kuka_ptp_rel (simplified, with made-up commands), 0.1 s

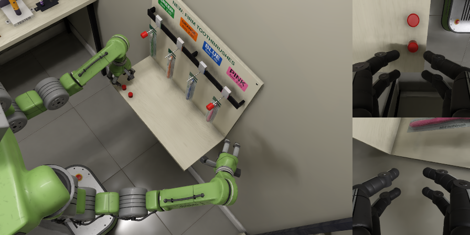R joints 37 13 62 51 86 -120 -8, 635 -388 261, 67 38 -64, 56 32 77, 36, tips 18 -26 147, 18 26 146, -18 26 147, -18 -26 147. L joints -1 1 70 37 52 -138 53, 559 185 66, 0 0 -100, -100 1 0, 36, tips 19 26 146, 18 -26 147, -18 -26 146, -18 26 147. Torso joints 742. Base. Camera 176 -468 1389, 32 24 -92, 76 -64 10

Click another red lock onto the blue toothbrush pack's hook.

R: PTP_REL {A1 -0.01, A2 0.06, A3 -0.04, A4 -0.04, A5 -0.02, A6 0.02, A7 -0.01}
R: GRIP(36.1)
L: PTP_REL {A1 0.04, A2 -0.23, A3 -0.88, A4 0.60, A5 -0.65, A6 0.91, A7 -0.70}
L: GRIP(36.7)
